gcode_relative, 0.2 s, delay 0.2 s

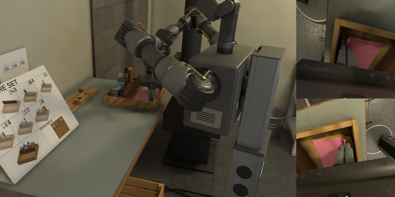R 454 -274 41, 1 0 -100, -97 -22 -1, 2. L 411 -89 39, 1 0 -100, 97 23 1, 2. Base. Camera -208 1120 638, 43 -81 -40, -88 -48 3

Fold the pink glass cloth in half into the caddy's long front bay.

T1 G91 G1 X-0.1 Y0.0 Z-0.1 A0.0 B0.0 C0.0 S16.4
T2 G91 G1 X-0.1 Y0.4 Z-0.3 A0.2 B0.0 C0.0 S15.7
